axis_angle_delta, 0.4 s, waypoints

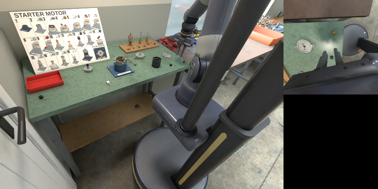R 364 -176 921, 0 2 -100, -96 -29 0, 24. Base. Camera -227 519 1353, 59 -43 -69, -51 -85 9

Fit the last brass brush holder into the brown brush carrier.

position: -1.1 -5.3 -1.8; rotation: -0.30 -0.08 0.95 1.6
